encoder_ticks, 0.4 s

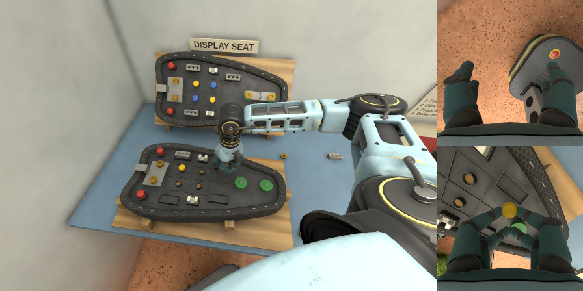R joints 71 62 -87 118 -104 83 -35, 405 -232 927, 0 -1 -100, 3 -100 1, 17, tips 19 -17 130, 19 15 130, -19 5 127, -19 -6 127. L joints -21 28 -41 51 -163 18 -30, 64 318 485, 0 0 -100, 48 -88 0, 112, tips 19 66 131, 19 -66 131, -19 -66 131, -19 66 131. Torso joints 757. Base. Head -29 50. Camera 119 -37 1453, 56 -31 -77, -48 -88 0
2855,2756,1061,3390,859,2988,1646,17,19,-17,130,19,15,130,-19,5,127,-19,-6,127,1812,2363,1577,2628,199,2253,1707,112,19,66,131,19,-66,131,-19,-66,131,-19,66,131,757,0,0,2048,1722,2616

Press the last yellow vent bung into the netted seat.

2860,2554,1044,3360,830,3020,1576,2,19,-1,124,18,-10,117,-19,-10,118,-19,10,118,1811,2363,1578,2628,197,2253,1708,112,19,66,131,19,-66,131,-19,-66,131,-19,66,131,757,0,0,2048,1722,2616
